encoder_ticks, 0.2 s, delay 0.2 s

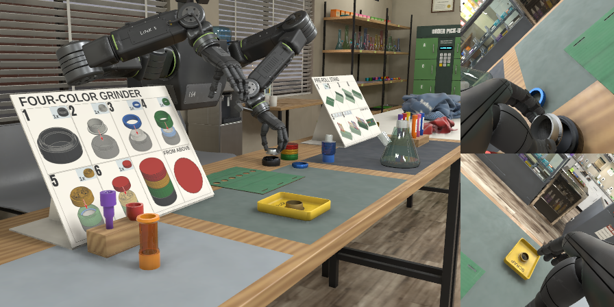R joints 65 83 -44 124 76 -81 39, 462 -340 245, -1 0 -100, 100 0 -1, 81, tips 13 -10 103, 18 89 104, 3 89 105, -11 90 102, -24 88 86. L joints 114 8 -132 134 -130 72 -39, 383 27 54, -1 0 -100, -100 -6 1, 30, tips 12 -17 104, 18 -60 106, 3 -60 106, -10 -53 102, -23 -55 92. Torso joints 650. Base. Camera 1126 -1312 319, -55 81 -18, 83 56 0
2787,2988,1550,3457,2910,1129,2496,81,13,-10,103,18,89,104,3,89,105,-11,90,102,-24,88,86,3346,2134,551,3571,571,2869,1601,30,12,-17,104,18,-60,106,3,-60,106,-10,-53,102,-23,-55,92,650,0,0,2048

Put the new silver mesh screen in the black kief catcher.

2788,2983,1549,3453,2907,1126,2495,81,13,-10,103,18,89,104,3,89,105,-11,90,102,-24,88,86,3345,2136,549,3569,570,2866,1599,16,13,-30,102,17,-53,104,3,-55,104,-10,-53,102,-23,-55,92,650,0,0,2046
